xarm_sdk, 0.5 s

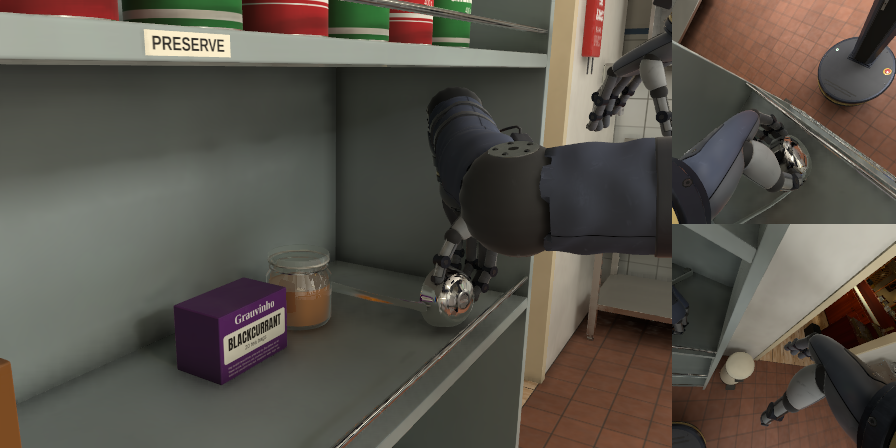R 386 -223 260, 0 0 -100, 91 -42 0, 96, tips 15 -12 123, 21 106 124, 4 106 125, -13 107 122, -28 104 102. L 538 30 61, 14 46 -88, 31 82 48, 64, tips 15 -5 124, 21 -82 125, 4 -87 125, -12 -83 122, -27 -85 109. Camera 241 792 339, 53 -82 -24, -84 -54 0
right.set_servo_cartesian([385.8, -222.6, 259.7, -179.9, -0.1, 64.9])
right.set_gripper_position(850)
right.move_thumb(14.9, -12.0, 123.1)
right.move_index(21.1, 105.6, 124.2)
right.move_middle(4.0, 106.3, 125.3)
right.move_ring(-12.5, 106.7, 121.6)
right.move_little(-28.1, 104.4, 102.2)
left.set_servo_cartesian([538.3, 30.4, 60.9, 151.3, -1.7, 160.5])
left.set_gripper_position(569)
left.move_thumb(15.3, -5.0, 124.3)
left.move_index(20.7, -81.7, 125.3)
left.move_middle(4.2, -86.8, 125.3)
left.move_ring(-12.3, -83.3, 121.5)
left.move_little(-27.4, -85.2, 109.2)

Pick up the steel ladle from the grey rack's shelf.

right.set_servo_cartesian([386.8, -223.0, 259.2, -179.9, -0.1, 64.9])
left.set_servo_cartesian([540.1, 27.6, 60.9, 171.1, 2.7, 164.7])
left.set_gripper_position(427)
left.move_thumb(16.1, -21.0, 124.1)
left.move_index(20.8, -76.0, 125.3)
left.move_middle(4.1, -86.5, 125.2)
left.move_ring(-12.3, -83.6, 121.5)
left.move_little(-27.5, -85.8, 109.1)
